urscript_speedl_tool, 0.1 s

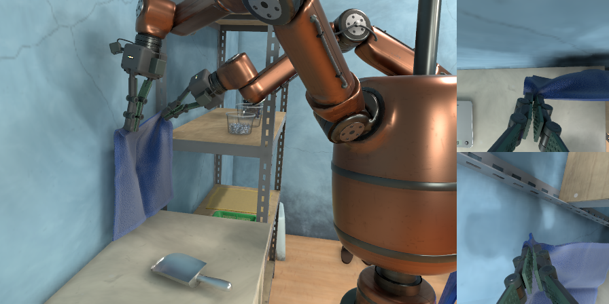R -175 161 1101, -78 52 35, 62 71 34, 4. L -230 157 882, -20 98 -8, 46 17 87, 4. Camera 1296, 1 24 97, 100 -4 0

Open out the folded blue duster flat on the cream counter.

speedl(in_tool([0.000, 0.000, 0.000, 0.00, 0.00, 0.00]), a=5) # right
rq_move(244) # right
speedl(in_tool([0.000, 0.000, 0.000, 0.00, 0.00, 0.00]), a=5) # left
rq_move(244) # left
